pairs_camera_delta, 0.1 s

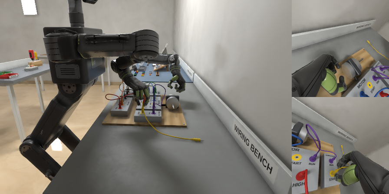R -20 30 884, 11 97 21, 82 3 -58, 23, tips 15 28 125, 23 66 125, 6 65 125, -10 40 66, -21 39 60. L 168 -38 1087, -54 80 -27, -84 -48 24, 14, tips 17 -27 107, 17 -68 108, 6 -44 74, -10 -40 66, -21 -39 60. Base. Camera 407, 0 -94 -33

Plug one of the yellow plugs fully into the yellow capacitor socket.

R: position x=+0 y=+2 z=+0 grip=-1 thumb thumb_x=+0 thumb_y=+0 thumb_z=+0 middle middle_x=+0 middle_y=+0 middle_z=+0 ring ring_x=+0 ring_y=+1 ring_z=-1 little little_x=+0 little_y=+0 little_z=+0 | L: position x=+0 y=+0 z=+0 rotation rx=+0.1 ry=+0.0 rz=+0.0 grip=+1 thumb thumb_x=+0 thumb_y=+0 thumb_z=+0 index index_x=+0 index_y=+0 index_z=+0 middle middle_x=+0 middle_y=+0 middle_z=+0 little little_x=+1 little_y=+0 little_z=+0 | base forward=+0 left=+0 turn_left=+0.0
